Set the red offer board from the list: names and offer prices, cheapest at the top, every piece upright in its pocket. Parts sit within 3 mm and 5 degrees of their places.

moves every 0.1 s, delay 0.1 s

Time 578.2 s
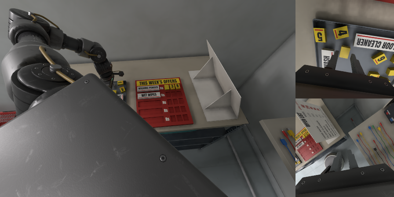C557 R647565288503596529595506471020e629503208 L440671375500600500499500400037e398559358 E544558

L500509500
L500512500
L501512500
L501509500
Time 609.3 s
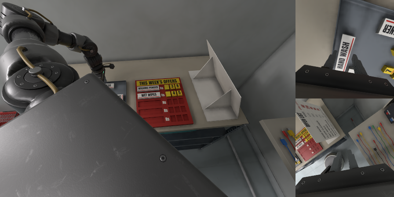C557 R647565288503596529595506471020e629503208 L425671388500600500508500400047e396555357 E544558

L500500500
hold
L500501500
L500505500
L500509499
L500512499
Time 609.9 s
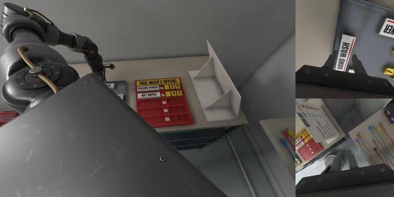C557 R647565288503596529596506471020e629503208 L425673388500600500509500400047e398556358 E544558

L501512500
L501509500
L500504500
hold
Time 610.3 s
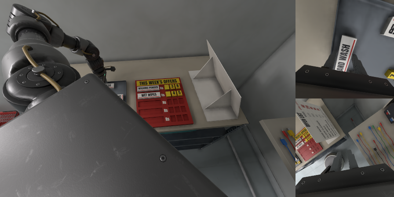C557 R647565288503596529596506471020e629503208 L425676387500600500509500400047e400558359 E544558

L500500500
L500500500500500500485
hold
hold
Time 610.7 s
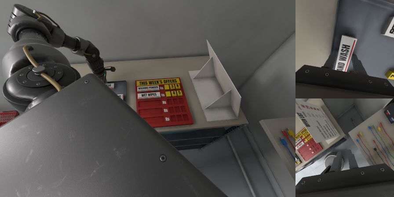C557 R647565288503596529596506471020e629503208 L425677388500600500509500400040e400558359 E544558

hold
hold
L500500500500500500492
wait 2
L500490500
L502479499
L512472494
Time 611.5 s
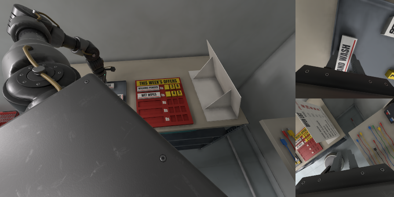C557 R647565288503596529595506471020e629503208 L425674387500600500509500400039e398556358 E544558

L525472489
L539478483
L550486480
L555494477
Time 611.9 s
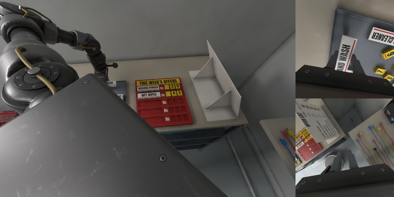C557 R647564288503596529596506471020e629503208 L437665383500600501509500400039e399555359 E544558

L555497477
L554499476
L554499477
L554500477
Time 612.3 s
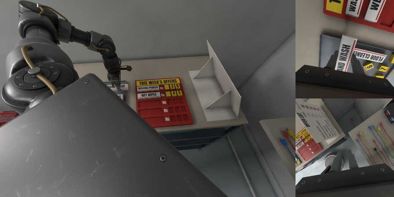C557 R647565288503596529596506471020e629503208 L461664372500600500509500400039e412557367 E544558

L555500477
L555500476
L554500476
L554500477
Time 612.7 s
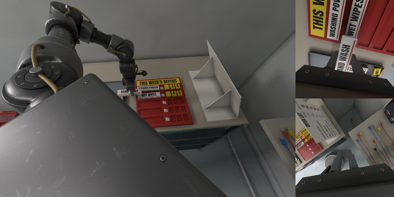C557 R647565288503596529595506471020e629503208 L480664364500600500509500400039e432562374 E544558

L554502477
L549505479
L542508482
L528513488
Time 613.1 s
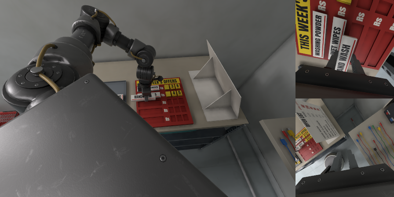C557 R647565288503596529595506471020e628503208 L502666354500600500509500400039e454566376 E544558

L516516493
L506515497500501499500
L501510499
L500505500
